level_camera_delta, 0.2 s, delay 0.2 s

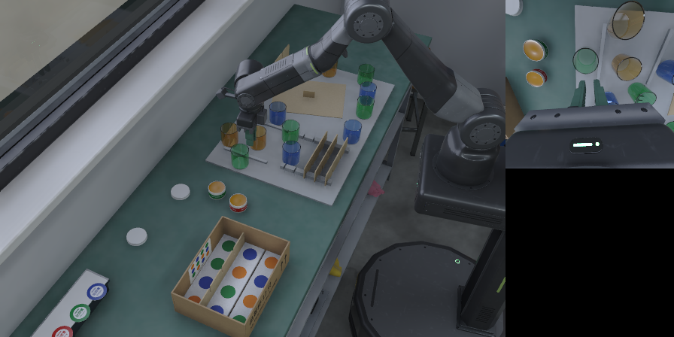R -19 1127 1198, 0 100 0, 31 0 95, 15. Base. Camera 2066, -1 72 69, 100 1 0

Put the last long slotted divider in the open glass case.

R512500581500536501500 B500500500
